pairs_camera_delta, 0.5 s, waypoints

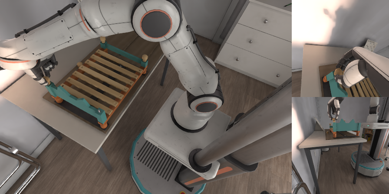R -453 -84 755, -8 54 83, -34 -80 49, 23, tips 21 44 176, 34 88 178, 9 89 178, -14 57 88, -30 56 79. Base. Camera 1617, 8 -53 -84

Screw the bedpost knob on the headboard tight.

position x=-1 y=-2 z=+0 rotation rx=-3.5 ry=+26.6 rz=+40.7 grip=-15 thumb thumb_x=+1 thumb_y=+14 thumb_z=-4 index index_x=-1 index_y=-7 index_z=-2 middle middle_x=+0 middle_y=-8 middle_z=-3 ring ring_x=+0 ring_y=+2 ring_z=-8 little little_x=-1 little_y=+2 little_z=-6 | base forward=+0 left=+0 turn_left=+0.0
